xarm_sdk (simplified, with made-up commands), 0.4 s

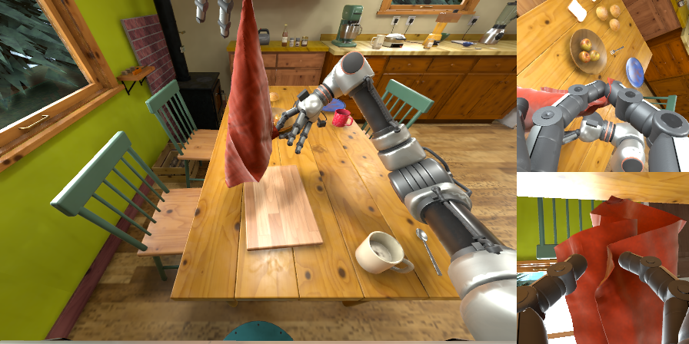R 636 -75 1001, -19 74 -64, -97 -25 1, 28, tips 0 -23 145, 23 98 133, 0 22 147, -23 98 133. L 577 30 1335, 85 0 -53, 41 -64 65, 0, tips 0 10 145, 23 -87 141, 0 -4 148, -23 -77 145. Base. Head 0 45. Camera 131 0 1314, 71 0 -71, 0 -100 0
right.set_servo_cartesian([635.9, -74.7, 1000.9, 179.4, 49.8, -76.1])
right.set_gripper_position(186)
right.move_thumb(0.0, -23.5, 145.1)
right.move_index(23.0, 98.4, 132.8)
right.move_middle(0.0, 21.8, 146.5)
right.move_ring(-23.0, 98.4, 132.8)
left.set_servo_cartesian([576.6, 29.8, 1335.4, 129.1, -33.2, 66.2])
left.set_gripper_position(0)
left.move_thumb(0.0, 10.2, 145.4)
left.move_index(23.0, -87.5, 141.1)
left.move_middle(0.0, -3.6, 147.6)
left.move_ring(-23.0, -77.2, 145.1)
base.move(0.0, 0.0, 0.0)
head.move(0.0, 44.9)

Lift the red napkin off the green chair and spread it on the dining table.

right.set_servo_cartesian([632.7, -60.2, 1000.9, 179.5, 49.9, -76.1])
right.set_gripper_position(191)
right.move_thumb(0.0, -24.2, 145.3)
right.move_index(23.0, 102.7, 129.5)
right.move_middle(0.0, 21.9, 146.0)
right.move_ring(-23.0, 102.6, 129.5)
left.set_servo_cartesian([576.7, 29.8, 1335.3, 129.1, -33.2, 66.2])
left.move_thumb(0.0, -18.4, 129.0)
left.move_index(23.0, -89.1, 140.3)
left.move_middle(0.0, 37.0, 116.2)
base.move(0.0, 0.1, 0.0)
